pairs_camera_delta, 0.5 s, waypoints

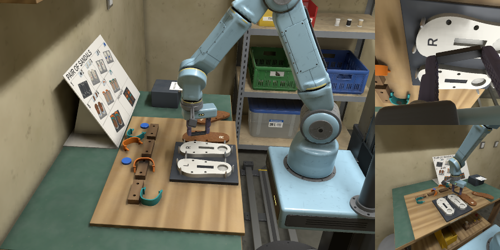R 11 20 1168, -2 86 51, 97 -10 21, 49. Camera 718, 2 -86 -52

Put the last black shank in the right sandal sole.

position x=+27 y=+23 z=+9 rotation rx=-0.3 ry=+14.8 rz=+9.0 grip=-11
